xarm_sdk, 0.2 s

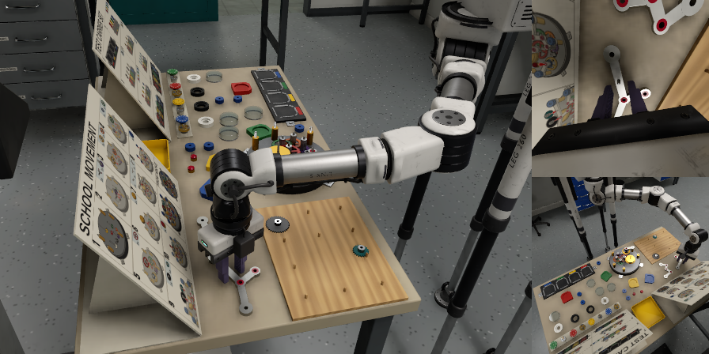R 810 285 18, 0 0 -100, -89 -46 0, 27. Base. Camera 920 881 702, -21 -77 -61, -97 24 4
arm.set_servo_cartesian([810.3, 285.4, 18.1, 179.9, -0.1, -62.7])
arm.set_gripper_position(209)
base.move(0.0, 0.0, 0.0)

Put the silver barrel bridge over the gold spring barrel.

arm.set_servo_cartesian([810.3, 285.4, 14.1, 180.0, -0.1, -62.6])
base.move(0.0, 0.1, 0.0)
